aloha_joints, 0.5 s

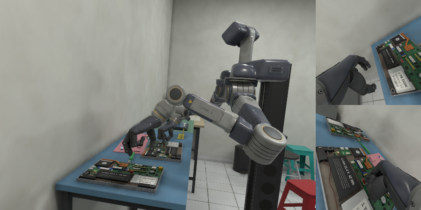R joints 71 58 -109 113 51 -41 12, 418 -100 35, 4 19 -98, 76 63 15, 0, tips 21 44 80, 18 47 124, 6 43 74, -10 40 66, -22 39 59. L joints 93 65 -74 109 57 -77 19, 433 427 153, 0 0 -100, -98 -20 0, 52, tips 15 -13 124, 24 -80 125, 7 -80 125, -10 -40 66, -22 -39 60. Torso joints 604. Base. Camera 259 1136 404, 17 -98 -11, -98 -18 7
[1.617, 1.132, -1.292, 1.900, 1.001, -1.343, 0.334, 0.54, 0.015, -0.013, 0.124, 0.024, -0.080, 0.125, 0.007, -0.080, 0.125, -0.010, -0.040, 0.066, -0.022, -0.039, 0.060, 1.236, 1.011, -1.904, 1.978, 0.897, -0.720, 0.213, 0.00, 0.021, 0.044, 0.080, 0.018, 0.047, 0.124, 0.006, 0.043, 0.074, -0.010, 0.040, 0.066, -0.022, 0.039, 0.059, 0.604, 0.000, 0.000, 0.000]

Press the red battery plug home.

[1.608, 1.135, -1.291, 1.894, 1.000, -1.344, 0.337, 0.54, 0.015, -0.013, 0.124, 0.024, -0.080, 0.125, 0.007, -0.080, 0.125, -0.010, -0.040, 0.066, -0.021, -0.039, 0.060, 1.236, 0.985, -1.942, 1.931, 0.880, -0.689, 0.190, 0.00, 0.021, 0.044, 0.081, 0.017, 0.048, 0.125, 0.006, 0.043, 0.074, -0.010, 0.040, 0.067, -0.022, 0.039, 0.060, 0.603, 0.000, 0.000, 0.000]
